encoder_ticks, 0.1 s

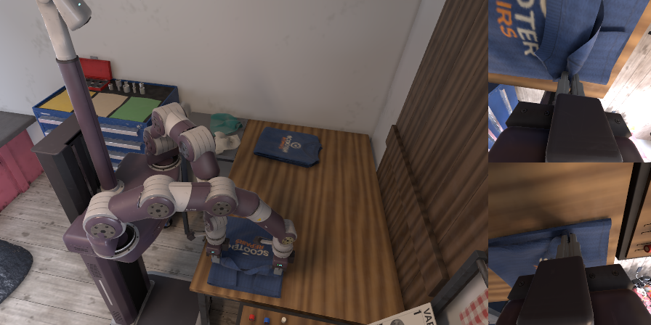R joints -18 68 15 56 0 41 18, 552 -33 842, 0 0 -100, -1 -100 0, 4. L joints -40 37 41 92 -1 10 40, 320 -30 843, 0 0 -100, -1 -100 0, 8. Torso joints 780. Base. Camera 511 -677 1865, -12 76 -64, 98 18 3
1848,2824,2216,2682,2048,2517,2253,4,1589,2470,2518,3092,2041,2161,2509,8,780,0,0,2048

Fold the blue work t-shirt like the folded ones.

1847,2825,2215,2681,2049,2519,2253,19,1590,2473,2517,3089,2042,2163,2506,4,780,0,0,2048
